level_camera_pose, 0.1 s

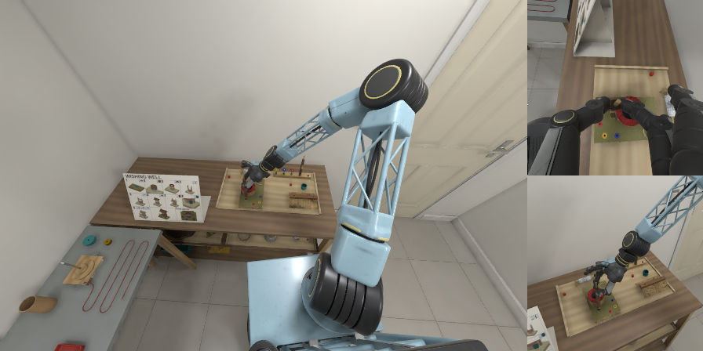R -106 779 615, -59 80 12, 13 -6 99, 10, tips 0 -19 175, 30 96 176, 0 14 177, -30 95 177. Camera 997, 0 76 64, 100 0 0
R474695404441580512513494599010t500500500i500500500m500500500r500500500

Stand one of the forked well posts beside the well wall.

R473695404440579512513494599000t500517493m500474487
